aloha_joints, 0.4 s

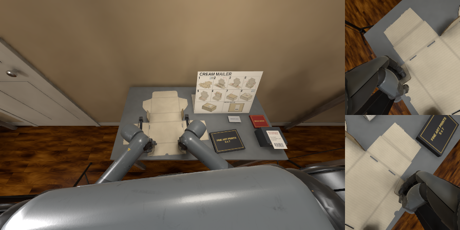R joints -12 24 -42 122 15 -92 137, 336 -71 851, 3 70 -72, -4 -72 -70, 0, tips 19 47 117, 25 59 121, 6 64 122, -15 72 121. L joints -11 25 -39 122 18 -93 130, 343 87 850, -4 -69 -72, -3 -72 69, 23, tips 17 -30 123, 25 -68 124, 6 -71 124, -15 -72 121. Torso joints 783. Base. Head -6 58. Camera 119 -7 1523, 53 -5 -85, -10 -99 0
[-0.199, 0.434, -0.683, 2.125, 0.306, -1.618, 2.272, 0.23, 0.017, -0.030, 0.123, 0.025, -0.068, 0.124, 0.006, -0.071, 0.124, -0.015, -0.072, 0.121, -0.214, 0.415, -0.731, 2.137, 0.257, -1.611, 2.392, 0.00, 0.019, 0.047, 0.117, 0.025, 0.059, 0.121, 0.006, 0.064, 0.122, -0.015, 0.072, 0.121, 0.783, 0.000, 0.000, 0.000, -0.103, 1.013]

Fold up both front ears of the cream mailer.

[-0.171, 0.419, -0.747, 2.022, 0.246, -1.563, 2.306, 0.35, 0.017, -0.023, 0.124, 0.026, -0.076, 0.126, 0.006, -0.071, 0.125, -0.015, -0.071, 0.121, -0.190, 0.388, -0.785, 2.026, 0.192, -1.562, 2.416, 0.33, 0.017, 0.023, 0.124, 0.026, 0.072, 0.125, 0.006, 0.071, 0.124, -0.015, 0.071, 0.121, 0.783, 0.000, 0.000, 0.000, -0.103, 1.012]
